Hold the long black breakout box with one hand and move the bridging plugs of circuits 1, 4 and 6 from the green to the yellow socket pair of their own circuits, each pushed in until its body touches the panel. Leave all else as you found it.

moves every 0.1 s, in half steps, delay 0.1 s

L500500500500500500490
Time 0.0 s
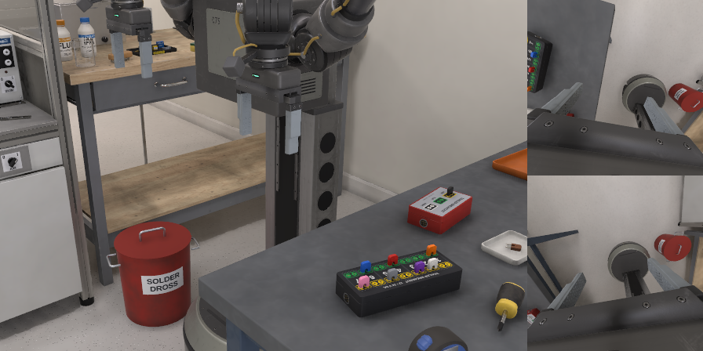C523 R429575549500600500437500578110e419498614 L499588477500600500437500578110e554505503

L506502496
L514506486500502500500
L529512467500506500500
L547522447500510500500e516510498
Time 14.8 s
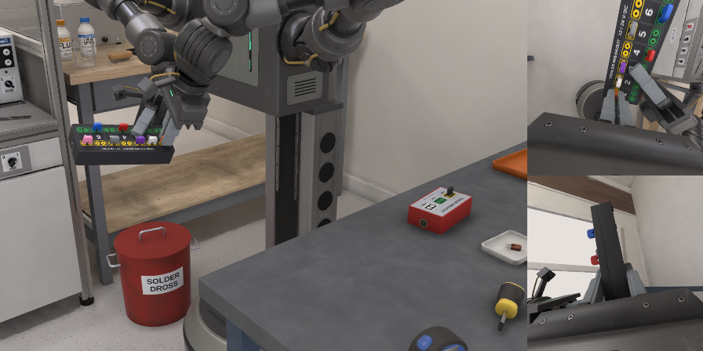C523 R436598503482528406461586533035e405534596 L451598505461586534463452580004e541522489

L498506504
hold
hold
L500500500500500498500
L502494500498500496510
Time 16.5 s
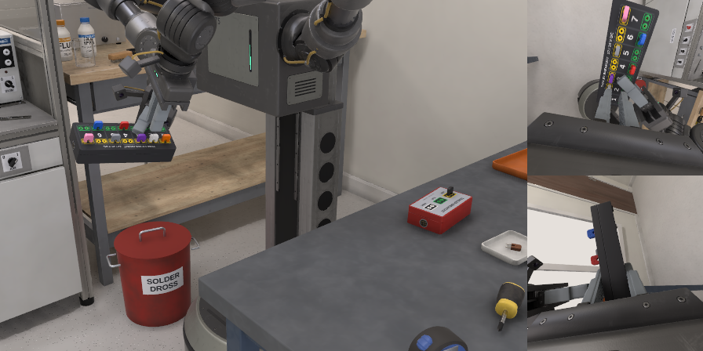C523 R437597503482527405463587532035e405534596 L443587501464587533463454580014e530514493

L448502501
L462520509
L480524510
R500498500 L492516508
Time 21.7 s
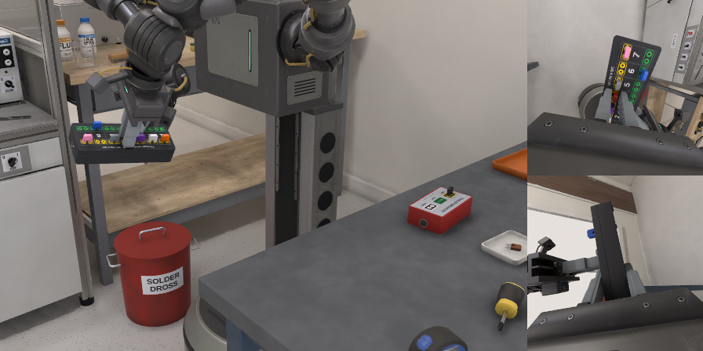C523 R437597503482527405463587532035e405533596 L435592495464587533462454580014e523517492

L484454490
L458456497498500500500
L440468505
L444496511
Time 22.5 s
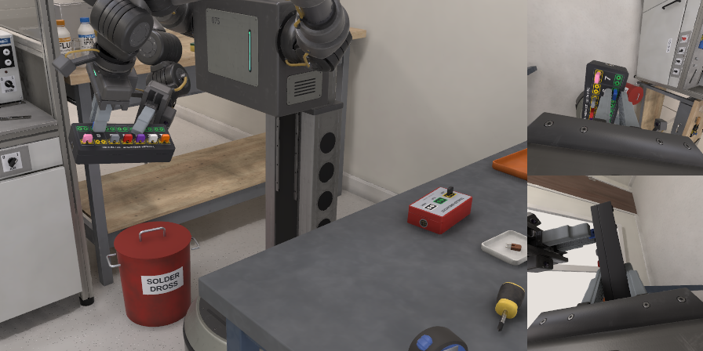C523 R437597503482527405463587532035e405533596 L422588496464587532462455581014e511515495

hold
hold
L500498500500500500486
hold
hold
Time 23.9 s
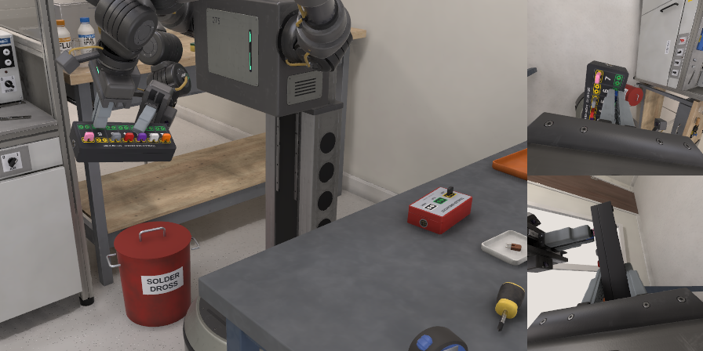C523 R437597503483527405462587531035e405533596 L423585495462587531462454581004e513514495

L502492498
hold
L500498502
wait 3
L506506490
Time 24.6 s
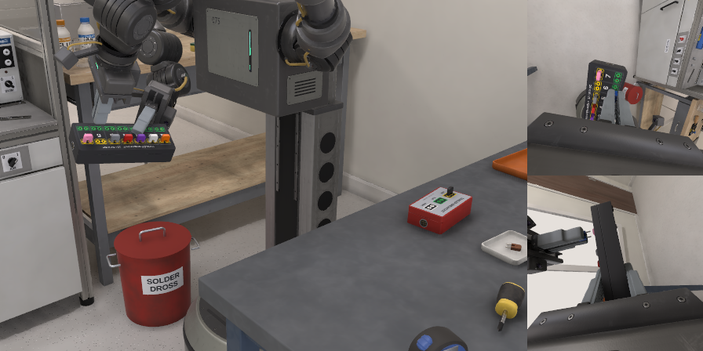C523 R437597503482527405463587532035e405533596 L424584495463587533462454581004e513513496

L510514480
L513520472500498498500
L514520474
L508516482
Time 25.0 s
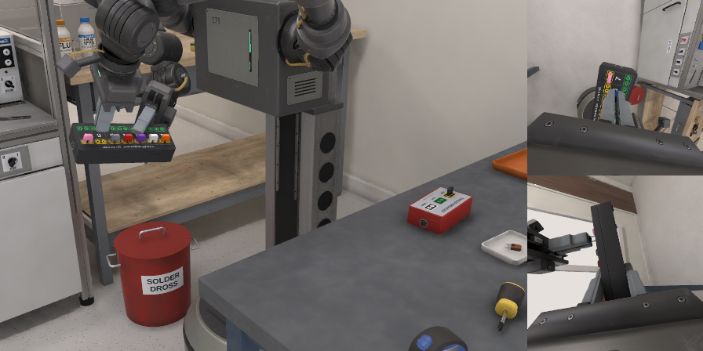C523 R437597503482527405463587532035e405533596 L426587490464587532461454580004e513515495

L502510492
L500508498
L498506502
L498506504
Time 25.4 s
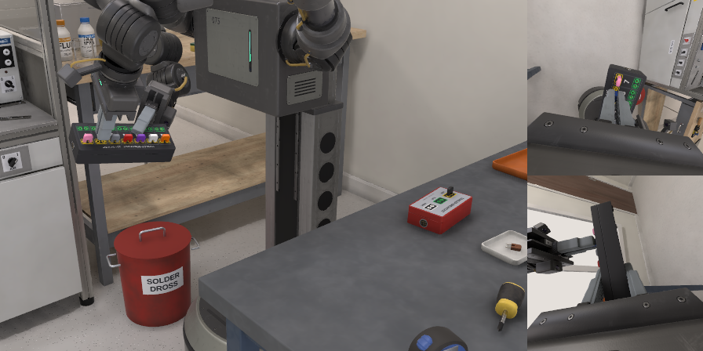C523 R437597503482527405463587532035e405533596 L426589488464587532461454580004e513516494

L496508506500502500500
L496510506502502498500
L494512506504502498500
L494516506504502498500
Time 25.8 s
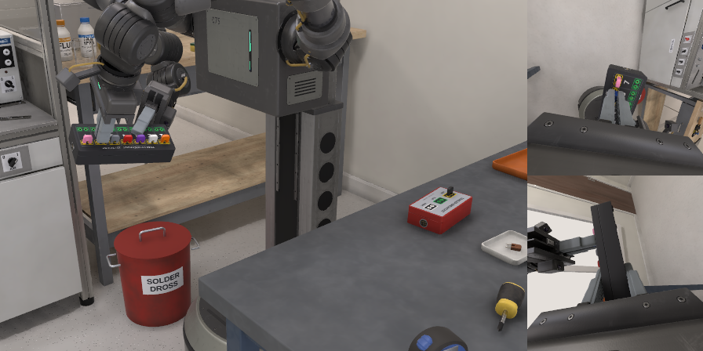C523 R436597503482528406464587533035e405534596 L425591489465587534462454580004e511517494

L494518508504504496500
L494518508
L494516508502502498500
hold
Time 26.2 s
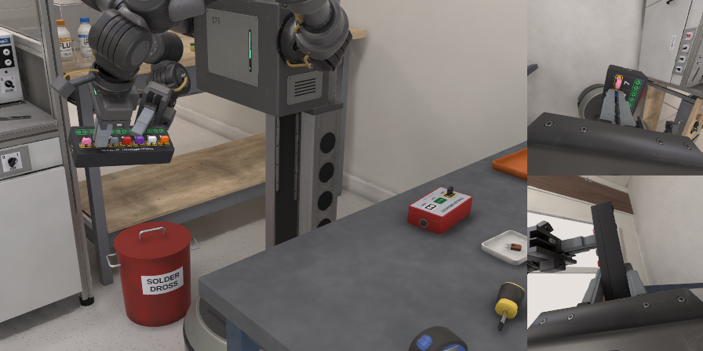C523 R436598503481529406465587534035e404534596 L424593490467587536463453580004e509519493

hold
hold
L504498502496498502500
L506490500492494504510
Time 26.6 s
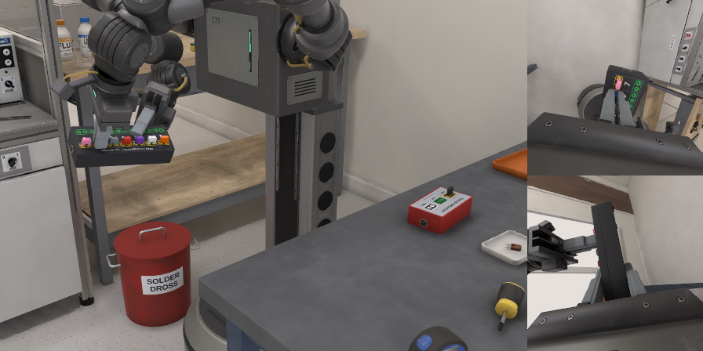C523 R436598503482529406465587534035e404534596 L424593490466587535463453580004e510518493

L506490500494496504500
hold
hold
L500498500500500500540
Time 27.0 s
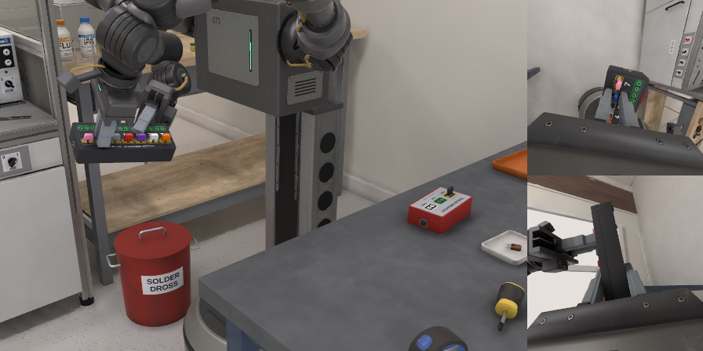C523 R437597503482527405463587532035e405533596 L425592490464587532462455581014e512517493

L502492498500500500540
L508482496500500500540
L514472492500500500540
L518466490500500500531
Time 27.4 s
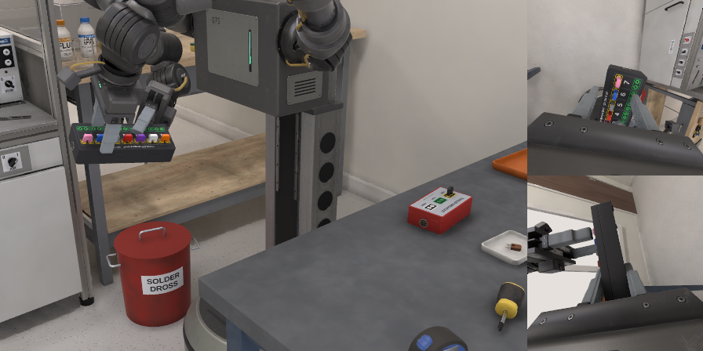C523 R437597503482527405463587532035e405533596 L427589488464587532462455581072e513516494

L520468498
L526476510
L528488519
L526496524
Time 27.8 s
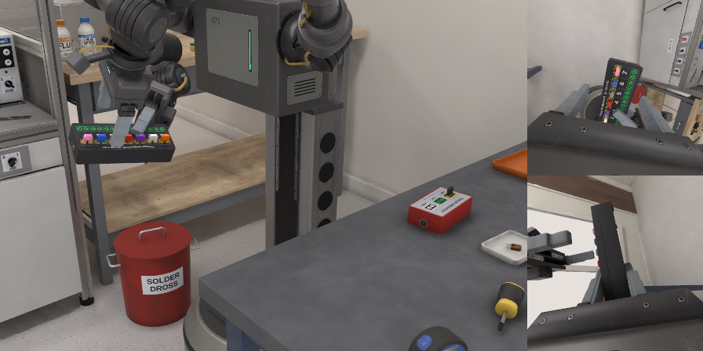C523 R436597503482527405463587532035e405533596 L432584490464587532462455581088e519513495

L522502526
L518508526
L510516526500500500500e518514490
L500524522
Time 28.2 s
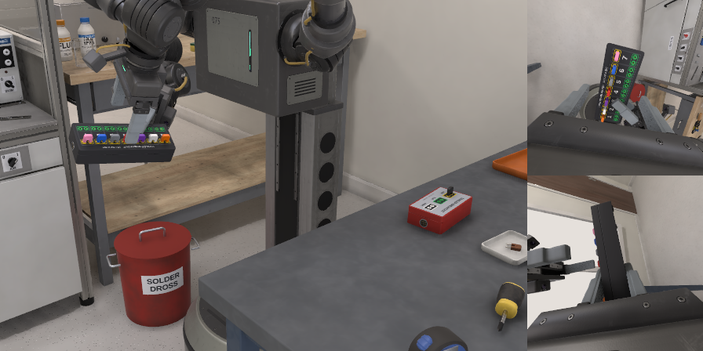C523 R437597503482527405463587532035e405533596 L435585495463587532462455581088e524514493

L492534518
L486538516
L482542516
L482542516
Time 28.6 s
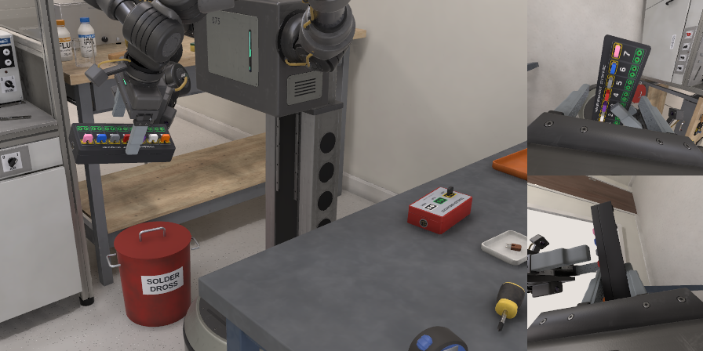C523 R436597503482527405463587532035e405534596 L433593498464588532462455581088e521518491

L486534514
L490524510
L494512506
hold
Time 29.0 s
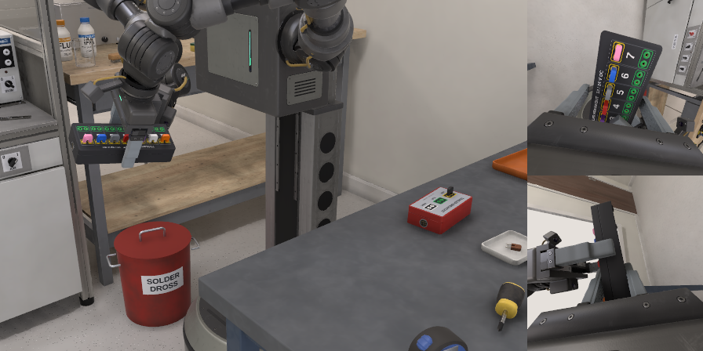C523 R437597503482527405463587532035e405534596 L430599500464587532462455581088e518520490

L500498502
L500498502500500500460
L500498502500500500460
L500498500500500500460
L500498500500500500460
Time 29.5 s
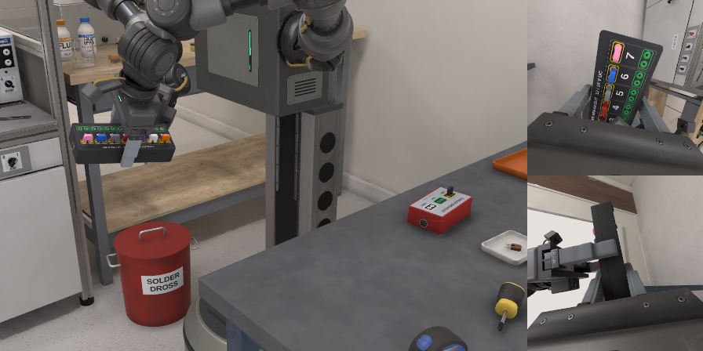C523 R437597503482527405463587532035e405533596 L430599500464587532462455581070e518520490

L500498500500500500490
L502500502500500500490
L502500502500500500490
hold
L500498500
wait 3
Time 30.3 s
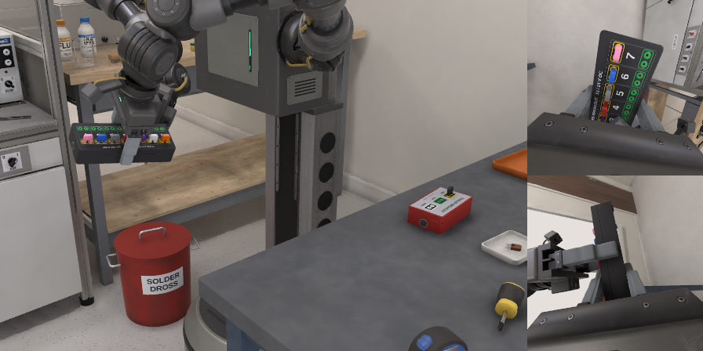C523 R437597503482527405463587532035e405533596 L430599500464587532462455581070e518520490

hold
R500498502500500500527
hold
hold
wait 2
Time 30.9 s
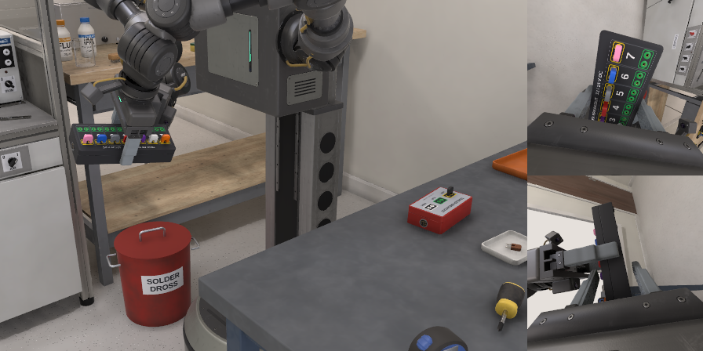C523 R436597503482527405463587532062e405533597 L431599500464588532462455580070e518520490

hold
R502498506
R504496516
R507490532 L506498498
R509484550 L518500492498500500500
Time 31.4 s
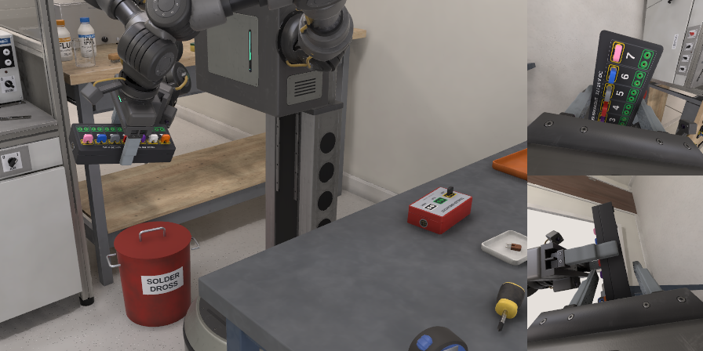C523 R437596505482527405463587532062e404533597 L431599500464587532462455581070e519520490

R511482562 L540502479496500496500
R513482568 L565504463494500494500
R511484558 L585506448492502492500
R509488540 L603508440492502490500
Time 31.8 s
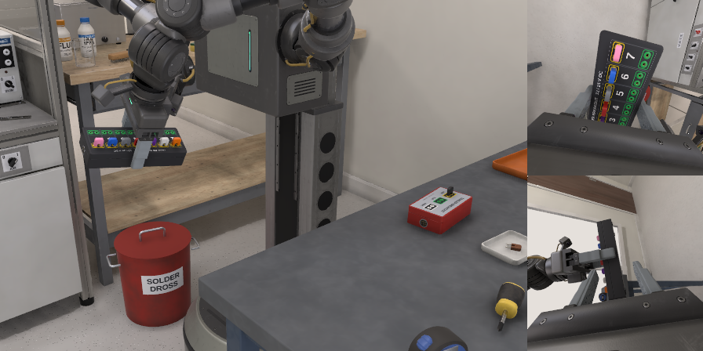C523 R439593518483527405463587532062e401532599 L440600494466589529461458582070e527519490

R504494520 L611510436490502488500
R500498508 L613510434490502488500
R500498502 L613510434490502486500
L613510434490502486500
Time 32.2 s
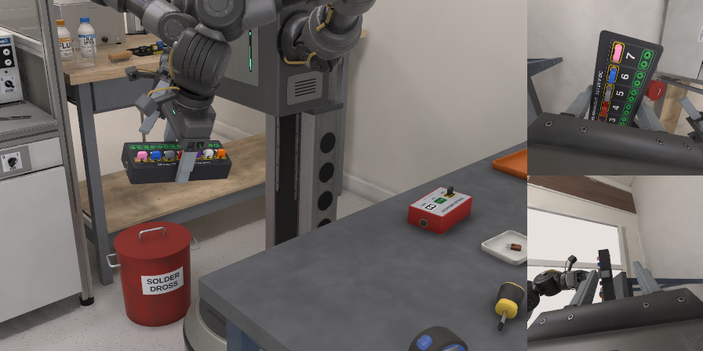C523 R440592522482527405463587532062e403532598 L463602481473593524460467585070e540518491

L613510432488502486500
L615510432488502488500
L613508434488502488500
L613508434490502488500
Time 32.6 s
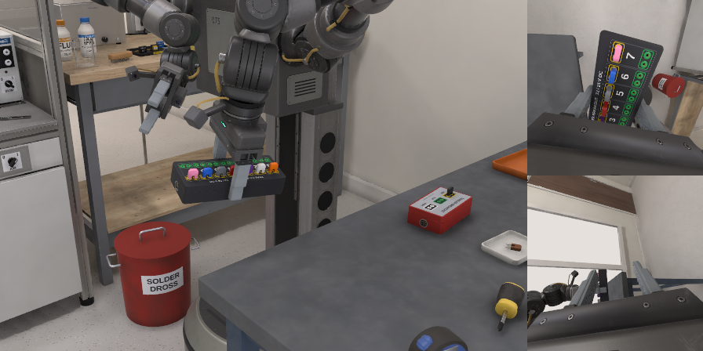C523 R440591522482527405463587532062e403532598 L487605467481597517459477588070e550518493

L613508432490502486500
L615510432488502486500
L615508432488502486500
L613508432488502488500
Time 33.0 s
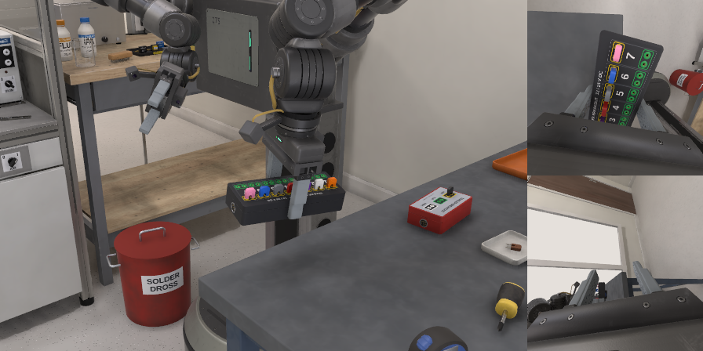C523 R440591522482527405463587532062e403532598 L511608453490599510459487590070e556518495

L613510432488502488500
L611516434490502488500
L601528440490502488500
L585546448
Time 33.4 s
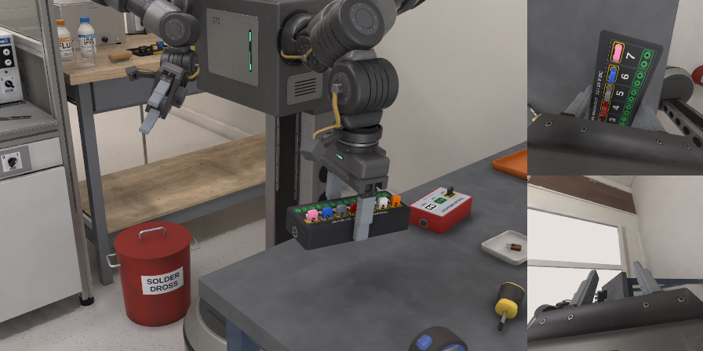C523 R440591522482527405463587532062e403532598 L534611439497600503460496591070e559522494

L565560461496500494500
L546566473
L526560484
L512546494
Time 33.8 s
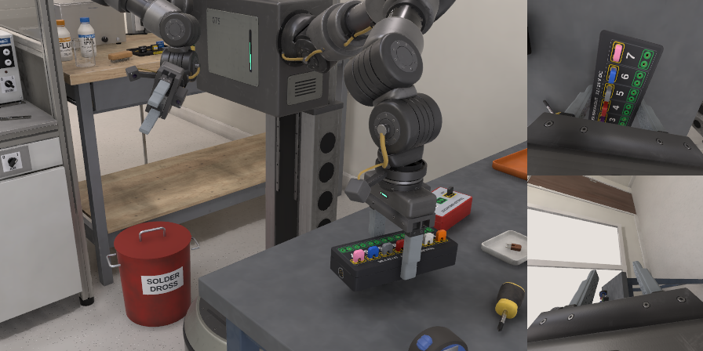C523 R440592522482527405463587532062e403532598 L546624432501600501460499592070e560531490

L504528500
L500514500
L498506500
hold
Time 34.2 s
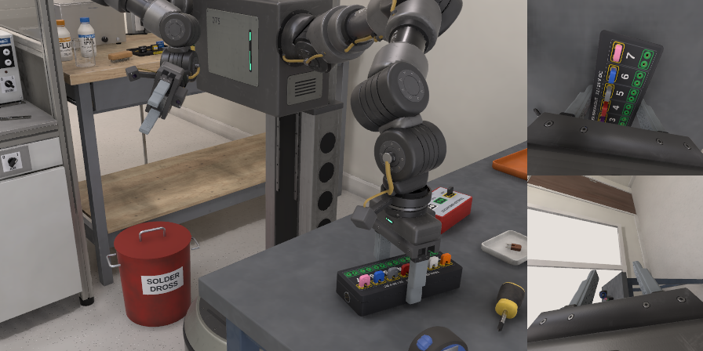C523 R440591522482527405463587532062e403532598 L547630431501600500460500592070e560534489

hold
L500500502500500500514
hold
hold
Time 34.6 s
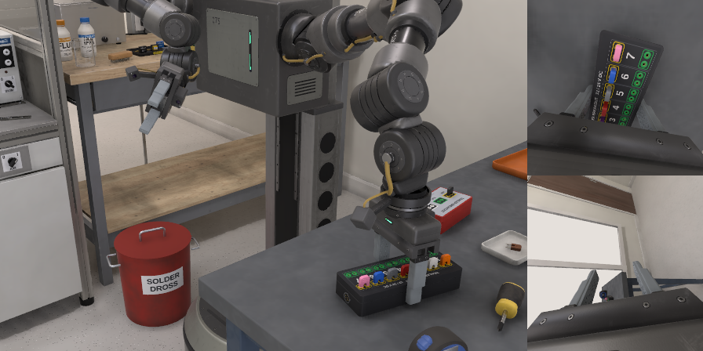C523 R440591522482527405463587532062e403532598 L547630431501600500460500592075e560534489

hold
L500498500500500500512
L500488500
L500474500500500500514
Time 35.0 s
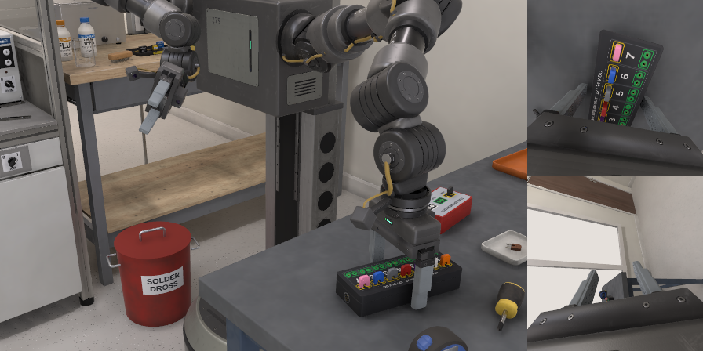C523 R440591522482527405463587532062e403532598 L547629431501600500460500592096e560533489

L498450500
L498430502
L494418508
L488418516
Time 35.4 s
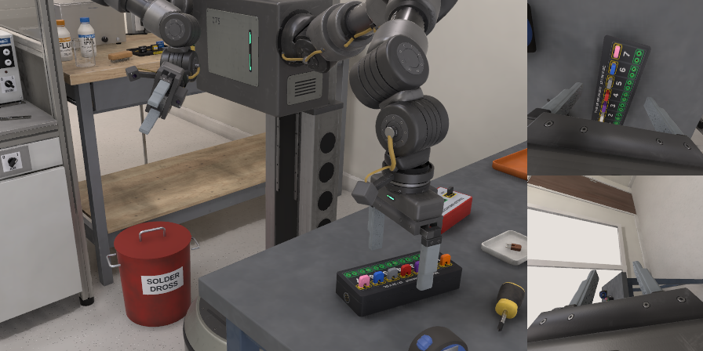C523 R440591522482527405463587532062e403532598 L546616432501600500460500592110e560526492

L482426524
L477436530
L478454526
L486470518
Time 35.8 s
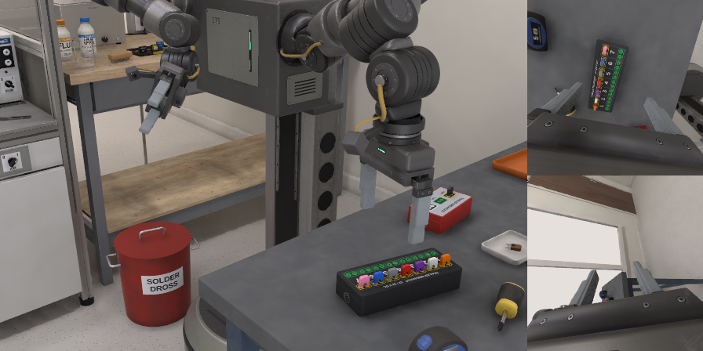C523 R440591522482527405463587532062e403532598 L542603437501600500460500592110e560517497

L494488508
L498496502
hold
hold
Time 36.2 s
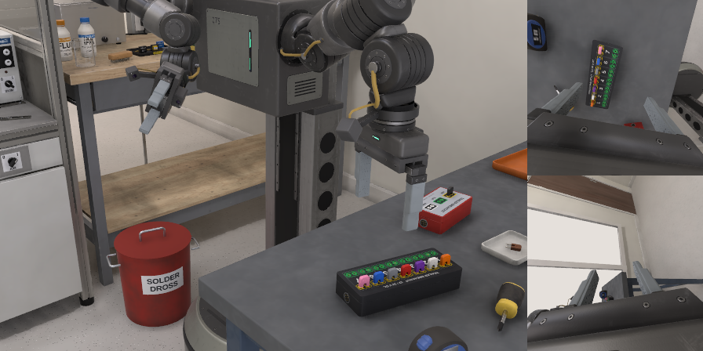C523 R440591522482527405463587532062e403532598 L541601438501600500460500592110e560516497

hold
hold
hold
hold
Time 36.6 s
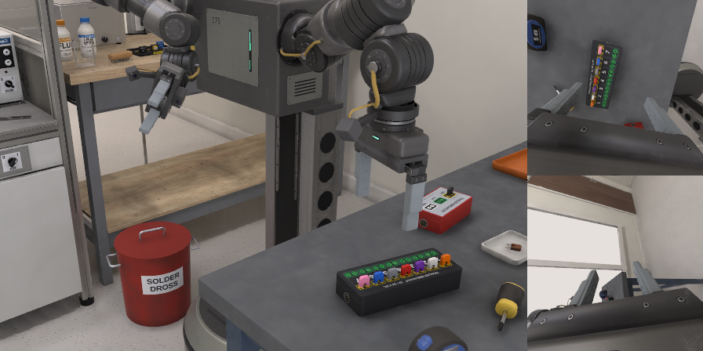C523 R440591522482527405463587532062e403532598 L541601438501600500460500592110e560516497

hold
hold
hold
hold
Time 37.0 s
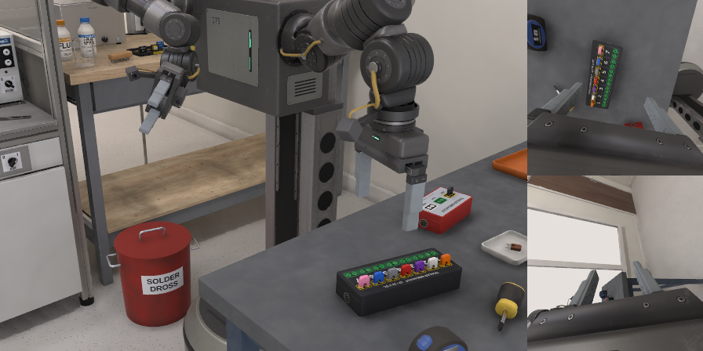C523 R440591522482527405463587532062e403532598 L541601438501600500460500592110e560516497

done
